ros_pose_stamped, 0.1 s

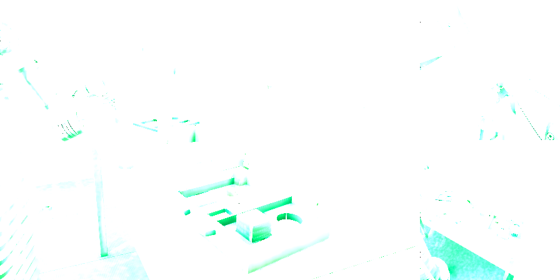R 499 -423 46, 17 -52 -84, 95 31 0, 43, tips 15 7 125, 15 86 126, 6 43 68, -9 40 61, -21 39 55. Base. Camera -1239 -700 495, 95 -8 -31, -8 -100 2
pose: {position: {x: 0.4991, y: -0.4229, z: 0.0457}, orientation: {x: 0.564, y: 0.776, z: -0.166, w: 0.231}}
gripper: {position: 0.0431}
thumb: {thumb_x: 0.0154, thumb_y: 0.0067, thumb_z: 0.1247}
index: {index_x: 0.0151, index_y: 0.0861, index_z: 0.1258}
middle: {middle_x: 0.0064, middle_y: 0.0434, middle_z: 0.0679}
ring: {ring_x: -0.0095, ring_y: 0.0401, ring_z: 0.0607}
little: {little_x: -0.0208, little_y: 0.0392, little_z: 0.0547}
base: {forward: 0.0000, left: 0.0000, turn_left: 0.000}

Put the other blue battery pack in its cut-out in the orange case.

pose: {position: {x: 0.4994, y: -0.4508, z: 0.0885}, orientation: {x: 0.576, y: 0.767, z: -0.170, w: 0.227}}
gripper: {position: 0.0286}
thumb: {thumb_x: 0.0160, thumb_y: 0.0240, thumb_z: 0.1236}
index: {index_x: 0.0162, index_y: 0.0686, index_z: 0.1247}
middle: {middle_x: 0.0064, middle_y: 0.0434, middle_z: 0.0654}
ring: {ring_x: -0.0095, ring_y: 0.0406, ring_z: 0.0579}
little: {little_x: -0.0208, little_y: 0.0397, little_z: 0.0529}
base: {forward: 0.0001, left: 0.0000, turn_left: 0.000}
